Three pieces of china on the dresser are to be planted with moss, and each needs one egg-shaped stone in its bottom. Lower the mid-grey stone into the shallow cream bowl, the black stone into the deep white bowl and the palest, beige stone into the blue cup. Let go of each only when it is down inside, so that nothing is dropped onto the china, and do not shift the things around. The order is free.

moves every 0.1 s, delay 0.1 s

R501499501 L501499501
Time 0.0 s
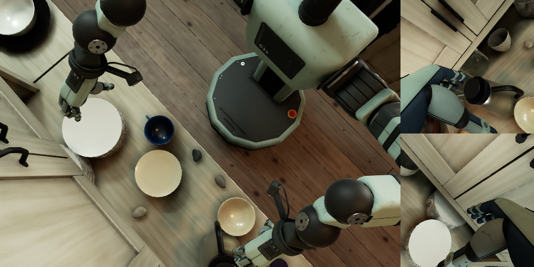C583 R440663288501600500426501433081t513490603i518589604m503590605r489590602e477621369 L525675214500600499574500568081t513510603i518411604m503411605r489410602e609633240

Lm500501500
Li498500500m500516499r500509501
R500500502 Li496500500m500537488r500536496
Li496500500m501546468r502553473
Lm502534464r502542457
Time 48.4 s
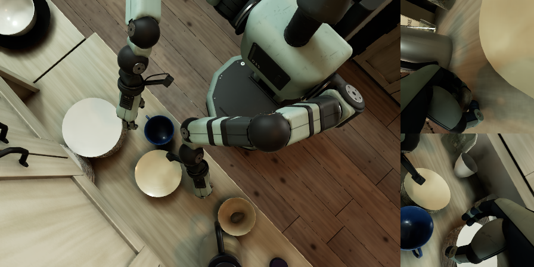C583 R453713290501600500461500408047t512510605i520569605m506569605r492534555e467660382 L500758240526596501496500600006t515475591i515451592m506463554r491464550e536669272

L502505500
L502505500
L502505500
L502505500
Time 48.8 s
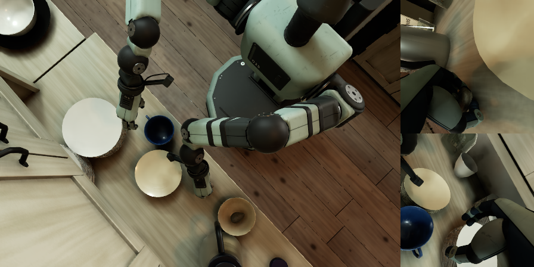C583 R453713290501600500461500408047t512510605i520569605m506569605r492534555e467660382 L500760240526596501496500600006t515475591i515451592m506463554r491464550e535670271

L502505500500500501500
L502504500
L501499500500500500500r500501500
hold
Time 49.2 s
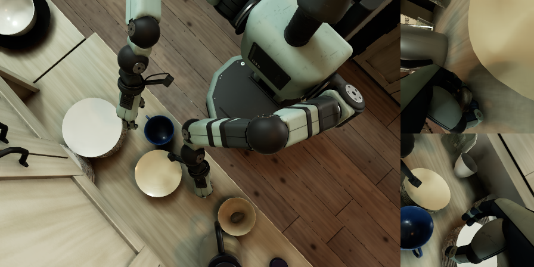C583 R453713290501600500461500408047t512510605i520569605m506569605r492534555e467660382 L500762240525597501496500600006t515475591i515452591m506463554r491464550e535671271

hold
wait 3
Lm500500501r500499499
Lt499499499i500498499m500500502r500500501
Lt498507501i498489501r500501503
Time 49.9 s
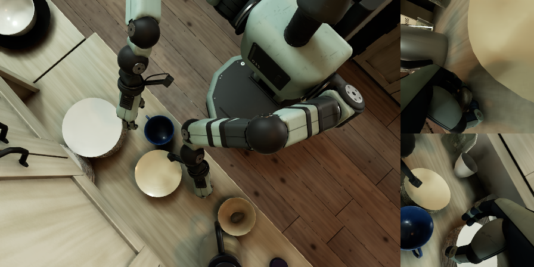C583 R453713290501600500461500408047t512510605i520569605m506569605r492534555e467660382 L500762240526597501496500600006t515475591i515451592m506462554r491465549e535671271

Lt498514500i498482500m500500505r500501505
Lt499514500i498483500m500501504r500501505
Lt498510499i498486498m500500505
Lt499504499i499493499m500500504
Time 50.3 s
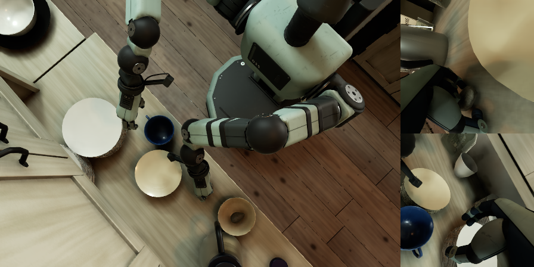C583 R453713290501600500461500408047t512510605i520569605m506569605r492534555e467660382 L500761240526597501496500600030t513490591i513431591m506463559r491466555e535671271

Li500499500
hold
L501491500i500502500
L502480500
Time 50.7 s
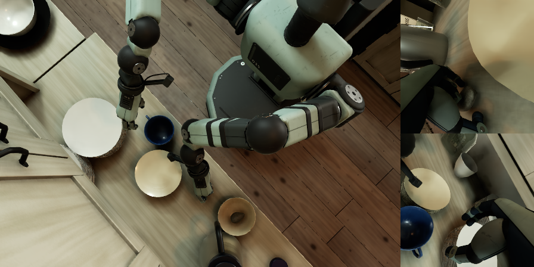C583 R453713290501600500461500408047t512510605i520569605m506569605r492534555e467660382 L500761240526597501496500600032t513491591i513430591m506463562r491466556e535671271

L504475499501502501500i500501500
L506476499501506502500
L510479497501511502500
L515481496502515502500
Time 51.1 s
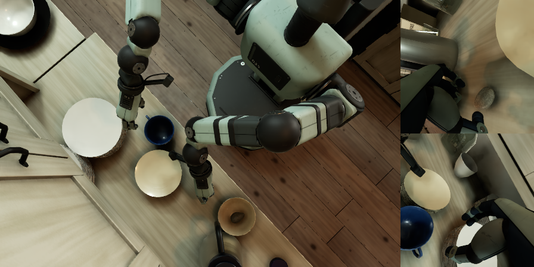C583 R453713290501600500461500408047t512510605i520569605m506569605r492534555e467660382 L502750239524597499505499600032t513491591i513431591m506463562r491466556e542661271

L517481495502517503500
L517481495502518504500
L517481496502518503500
L517482496502518503500
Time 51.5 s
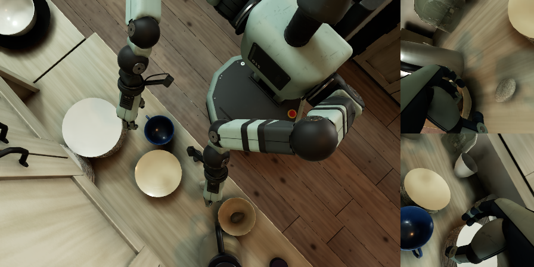C583 R453713290501600500461500408047t512510605i520569605m506569605r492534555e467660382 L508743237520598497528497596032t513491591i513431591m506463562r491466556e554653266

L517482495502517503500
L517481495502517503500
L517481495502518503500
L517482495502518503500
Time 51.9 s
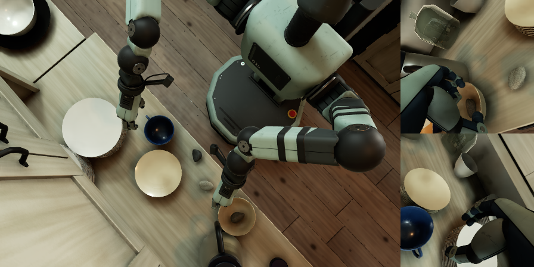C583 R453713290501600500461500408047t512510605i520569605m506569605r492534555e467660382 L515735235515599495552496585032t513491591i513431591m506463562r491466556e573647261

L517481494503518503500e550504482
L517481493503518503500e551512478
L518481491502518503500e551519476
L518480489502518503500e550525476
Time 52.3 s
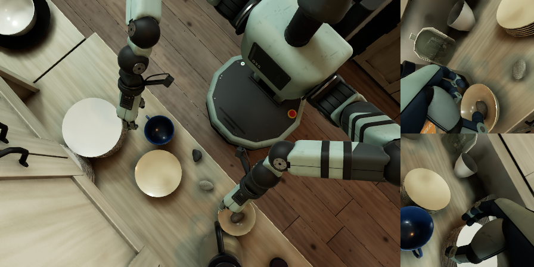C583 R453713290501600500461500408047t512510605i520569605m506569605r492534555e467660382 L523726231509599495575496566032t513491591i513431591m506463562r491466556e601651251

L519480489503518503500e546531477
L519480488503518504500e541535479
L518481487503517504500e533534483
L517482488502515503500e524530487
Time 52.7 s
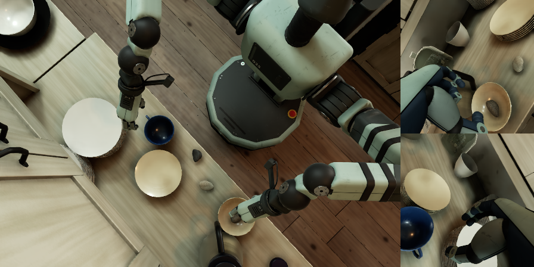C583 R453713290501600500461500408047t512510605i520569605m506569605r492534555e467660382 L530718226502600498590499543032t513491591i513431591m506463562r491466556e619665242

L514485491502512502500e515522491
L510489494501509501500e509514494
L506493497501506501500
L502497500500502500500
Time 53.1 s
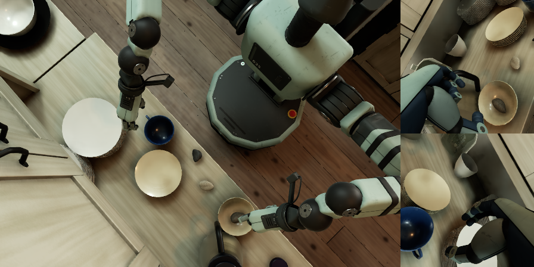C583 R453713290501600500461500408047t512510605i520569605m506569605r492534555e467660381 L535713223500600500595500531032t513491591i513431591m506463562r491466556e624672240

hold
hold
hold
hold
hold
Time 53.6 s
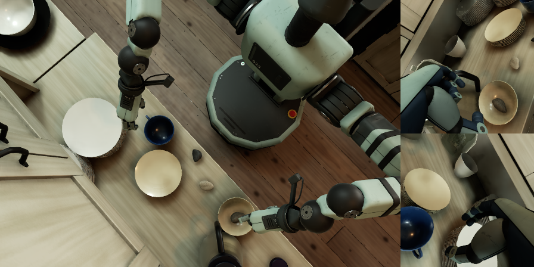C583 R453713290501600500461500408047t512510605i520569605m506569605r492534555e467660381 L535713222500600500595500530032t513491591i513431591m506463562r491466556e624672239

L500499502
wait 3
Ri500501500
Rt500496500i499505501m499492497
Rt500489501i497512501m498480487
Rt500484499i495516499m499470469
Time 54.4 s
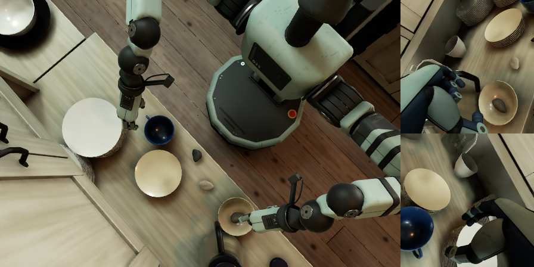C583 R453713290501600500461500408048t512508605i519573606m505564603r492534555e467660381 L535713223500600500595500530032t513491591i513431591m506463562r491466556e624672240

Rt500485498i494513498m501478465
Rt500490498m501489476
hold
Rm500499495
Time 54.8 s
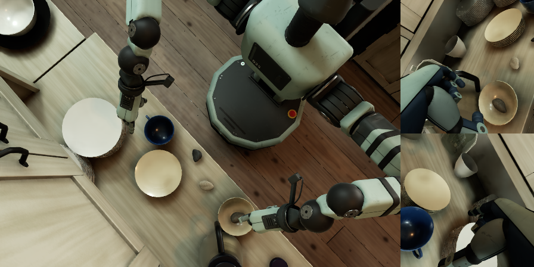C583 R453713290501600500461500408059t512491604i513588604m505537568r492534555e467660381 L535713223500600500595500530032t513491591i513431591m506463562r491466556e624672240

Rm500500496
Ri500499500
R506504495500499501500t500503501i500496501
R515510486500498502500t500507501i500494499
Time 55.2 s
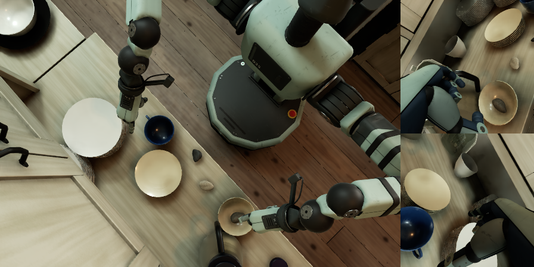C583 R453713290500600500461500408058t512490603i513585605m505536563r492534555e467659381 L535713223500600500595500530032t513491591i513431591m506463562r491466556e624672240

R522515480501497503500t500509499i500493494
R526517477501496504500t500510494i500492490
R526517476500496504500t500510489i500492487
R526518476500496504500t500510488i500497494
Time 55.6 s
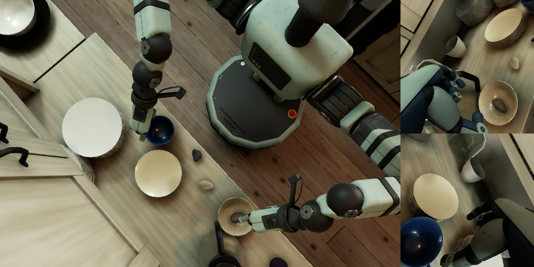C583 R462720280495600501466499406040t513502601i513573598m505536563r492534555e469657369 L535713223500600500595500530032t513491591i513431591m506463562r491466556e624672240

R525518477501497504500t500504494i500497496
R525518477500497504500t500502498i500499500
R525518476500496503500t500502500i500496498m500500499r500500499
R525517477501496503500t500500499i500500499m500501500r500499500e509506465
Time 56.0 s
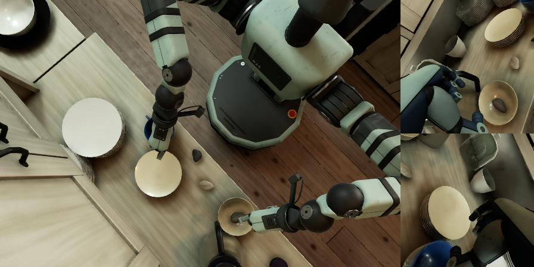C583 R472727271490599502470498405032t513508592i513570593m505536563r492534555e472657358 L535713223500600500595500530032t513491591i513431591m506463562r491466556e624672240

R525517477501496504500t500501500i500499500r500499500
R525518477500496504500t500500499i500501500r500500501
R524519476500497504500
R523519476501497504500t500500499m500499500
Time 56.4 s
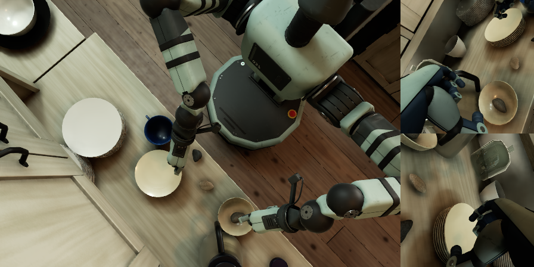C583 R482735260485599502476499403031t513509592i513568592m505537563r492533555e477659343 L535713223500600500595500530032t513491591i513431591m506463562r491466556e624672240

R522520477501497504500
R522522477501496504500
R521522477501496504500
R520522478501497504500
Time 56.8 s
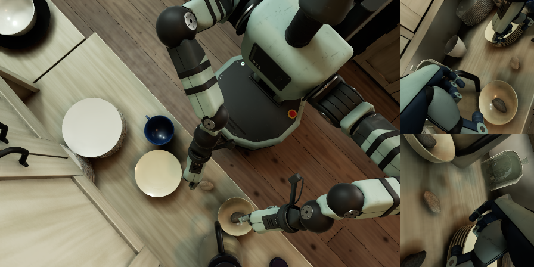C583 R492744249479598504481499402031t513509591i513569592m505536563r492534556e486663329 L535713223500600500595500530032t513491591i513431591m506463562r491466556e624672240

R518519481500498504500
R514515485500498503500
R509509491
hold
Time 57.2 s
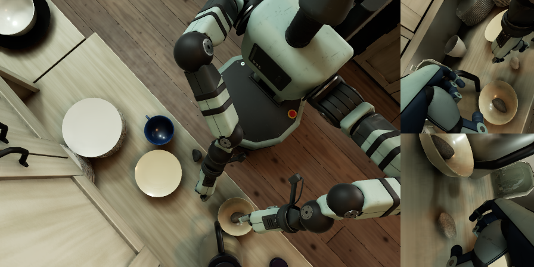C583 R500753240473596504485500401031t513509591i513569592m505536563r492534556e495670317 L535713223500600500595500530032t513491591i513431591m506463562r491466556e624672240

hold
hold
hold
hold
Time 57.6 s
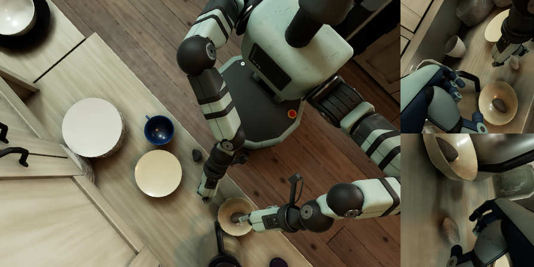C583 R500754239473596504485500401031t513509591i513569592m505536563r492534556e495671317 L535713223500600500595500530032t513491591i513431591m506463562r491466556e624672240

R499499502
hold
R499499502
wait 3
R500502502500500501500
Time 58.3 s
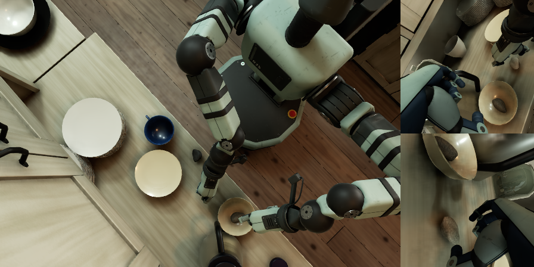C583 R500754239473596504485500401031t513509591i513569592m505536563r492534556e495670317 L535713223500600500595500530032t513491591i513431591m506463562r491466556e624672240

R499504502
R499505502
R499504502
R499505502
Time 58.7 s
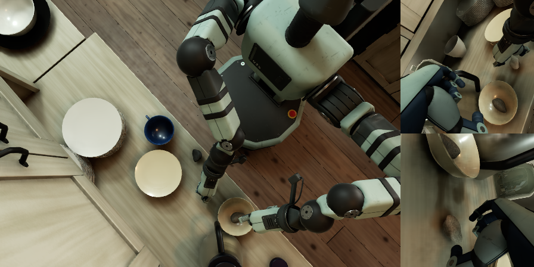C583 R500756240472596504485500401031t513509591i513569592m505536563r492534556e495671316 L535713223500600500595500530032t513491591i513431591m506463562r491466556e624672240

R499505502
R500505502
R500504502
R500504502
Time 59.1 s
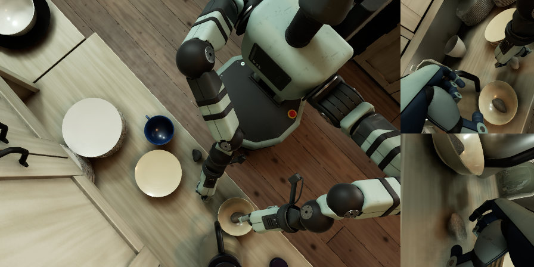C583 R499758240472596504485500401031t513509591i513569592m505536563r492534556e495672316 L535713223500600500595500530032t513491591i513431591m506463562r491466556e624672240

R500505501
R500505501
R500504501
R500504502
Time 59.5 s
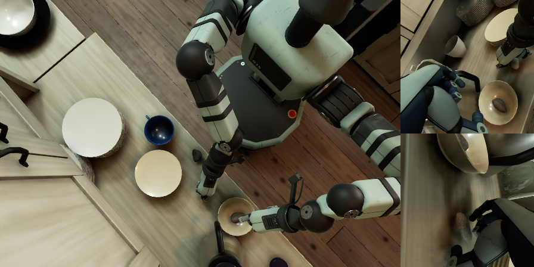C583 R499760240472596504485500401031t513509591i513569592m505536563r492534556e495673315 L535713223500600500595500530032t513491591i513431591m506463562r491466556e624672240

R500505502
R500505501
R500499501
hold
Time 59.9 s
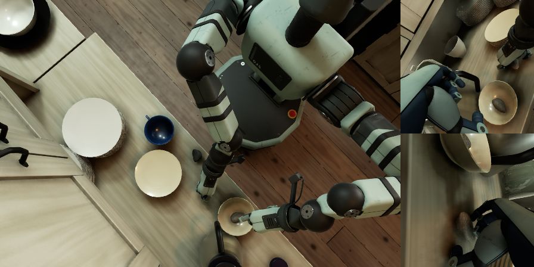C583 R499761240472596504485500401030t512509591i513569592m505536563r492534556e495674315 L535713223500600500595500530032t513491591i513431591m506463562r491466556e624672240

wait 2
R500499502
hold
Rt500501500i500498500
Rt501504500i501495500
